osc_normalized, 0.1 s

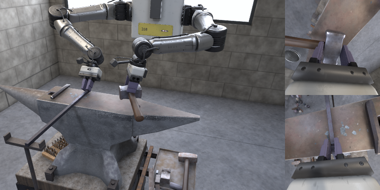R 548 -232 445, 71 0 -71, -1 -100 0, 14. L 594 2 507, 11 -23 -97, -90 -44 0, 49. Base. Camera 1429 252 914, -87 -20 -45, -25 97 4

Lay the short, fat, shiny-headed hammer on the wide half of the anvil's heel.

[0.000, 0.000, 0.000, 0.000, 0.000, 0.000, 0.99, 0.011, 0.145, 0.005, 0.002, 0.005, -0.067, 0.17, 0.000, 0.000, 0.000]
